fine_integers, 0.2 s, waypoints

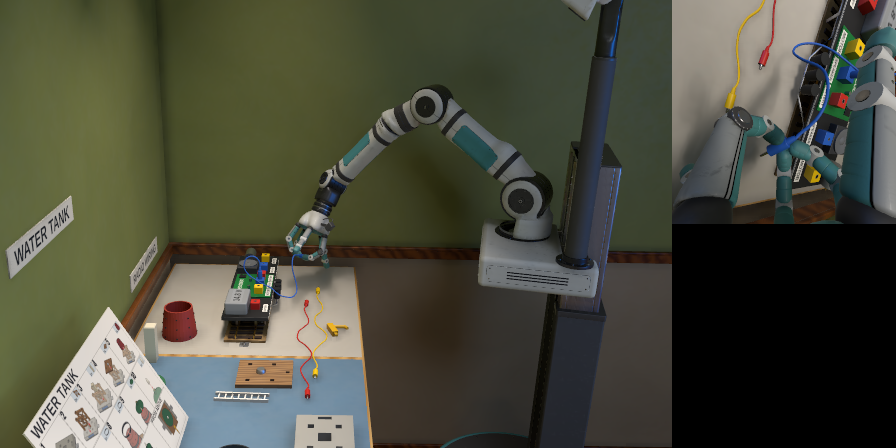R 697 -42 103, 28 46 -84, 94 -32 14, 10, tips 0 -13 131, 112 -37 129, 8 11 132, -8 11 131, -113 -37 128. Base. Camera 165 1856 902, 21 -92 -33, -97 -23 3
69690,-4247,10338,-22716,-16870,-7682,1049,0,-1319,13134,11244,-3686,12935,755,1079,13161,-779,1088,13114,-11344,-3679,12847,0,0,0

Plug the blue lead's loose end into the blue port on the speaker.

70979,-3892,11948,-23675,-13123,-9895,0,0,-834,12802,11586,-3790,12504,498,633,12846,-531,733,12836,-11701,-3805,12399,12,-26,-1
